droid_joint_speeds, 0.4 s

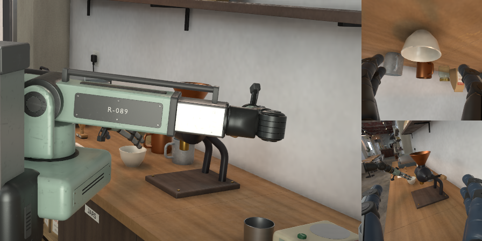R joints 83 87 88 85 -110 0, 328 -563 331, 89 46 -7, 45 -89 -7, 126, tips 0 -75 146, 12 74 147, -12 74 147. L joints -24 80 185 -9 -34 -78, 763 -130 108, 70 -22 -68, 30 95 0, 122, tips 0 70 146, 12 -69 147, -12 -69 147. Torso joints 715. Camera -1200 -750 625, 96 20 -21, 22 -97 5

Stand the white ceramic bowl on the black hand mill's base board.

[0.00, 0.00, 0.000, 0.00, 0.00, 0.00, 0.00, 0.000, 0.000, 0.000, 0.000, 0.000, 0.000, 0.000, 0.000, 0.000, 0.01, -0.14, 0.115, -0.01, 0.14, 0.01, 0.03, 0.000, 0.000, 0.000, 0.000, 0.000, 0.000, 0.000, 0.000, 0.000, 0.000]
